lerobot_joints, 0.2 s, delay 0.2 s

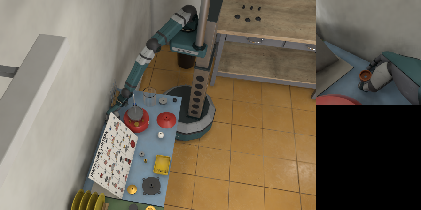R joints -63 94 45 -11 54, 382 709 14, -25 59 -77, 92 38 0, 30, tips 16 16 125, 15 78 125, 6 44 74. Torso joints 785. Base. Camera -226 1664 1763, 17 -56 -81, -96 -29 0
{"j1.pos": -62.9, "j2.pos": 94.1, "j3.pos": 44.6, "j4.pos": -11.0, "j5.pos": 54.1, "grip.pos": 31, "thumb_x.pos": 15.7, "thumb_y.pos": 15.8, "thumb_z.pos": 124.5, "index_x.pos": 15.3, "index_y.pos": 77.8, "index_z.pos": 125.4, "middle_x.pos": 5.7, "middle_y.pos": 43.9, "middle_z.pos": 74.0, "t1.pos": 785.2, "forward.pos": 0.0, "left.pos": 0.0, "turn_left.pos": 0.0}

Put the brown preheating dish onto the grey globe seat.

{"j1.pos": -62.9, "j2.pos": 94.2, "j3.pos": 44.6, "j4.pos": -11.0, "j5.pos": 54.1, "grip.pos": 20, "thumb_x.pos": 14.9, "thumb_y.pos": 23.6, "thumb_z.pos": 124.6, "index_x.pos": 15.4, "index_y.pos": 69.6, "index_z.pos": 125.5, "middle_x.pos": 5.7, "middle_y.pos": 43.9, "middle_z.pos": 74.1, "t1.pos": 785.1, "forward.pos": 0.0, "left.pos": 0.0, "turn_left.pos": 0.0}
